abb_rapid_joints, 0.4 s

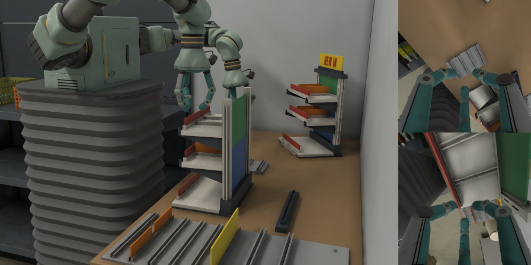R joints 122 26 -112 122 -92 83 -70, 383 -90 1053, 0 -1 -100, 67 -74 1, 36, tips 0 -26 147, 23 13 146, -22 13 147. L joints 98 69 -102 131 -129 95 36, 404 319 959, 19 0 -98, 98 3 19, 36, tips 0 26 147, 23 -13 146, -23 -13 146. Torso joints 380. Base. Camera 784 -1091 1260, -34 90 -25, 93 36 0
T_ROB_R: MoveAbsJ [122.3,25.9,-112.4,122.1,-92.3,83.4,-69.8], vmax, fine, tool0;
T_ROB_R: g_MoveTo 36.0;
T_ROB_R: Set_thumb [0.0,-26.5,146.7];
T_ROB_R: Set_index [22.6,12.7,146.3];
T_ROB_R: Set_middle [-22.2,12.7,146.6];
T_ROB_L: MoveAbsJ [98.1,69.1,-102.2,131.0,-129.3,94.9,36.1], vmax, fine, tool0;
T_ROB_L: g_MoveTo 36.4;
T_ROB_L: Set_thumb [0.0,25.9,146.6];
T_ROB_L: Set_index [22.6,-13.1,146.3];
T_ROB_L: Set_middle [-23.1,-13.2,146.2];
Set_torso [379.6];
Set_base [0.0,0.0,0.0];

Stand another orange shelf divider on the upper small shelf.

T_ROB_R: MoveAbsJ [122.2,31.1,-114.7,124.0,-95.0,83.7,-52.0], vmax, fine, tool0;
T_ROB_R: g_MoveTo 35.4;
T_ROB_R: Set_thumb [0.0,-26.3,146.7];
T_ROB_R: Set_index [22.7,12.7,146.2];
T_ROB_R: Set_middle [-21.9,13.4,146.5];
T_ROB_L: g_MoveTo 36.6;
T_ROB_L: Set_index [22.4,-13.1,146.4];
T_ROB_L: Set_middle [-23.2,-12.7,146.1];
